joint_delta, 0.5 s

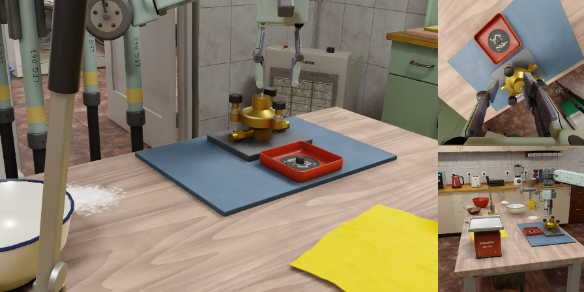R joints -59 107 76 99 71 100 -2, 709 55 145, 0 0 -100, -66 -75 0, 46. Torso joints 501. Camera 1341 -631 371, -70 61 -36, 65 76 2

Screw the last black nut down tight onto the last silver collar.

R408533419558431542499566
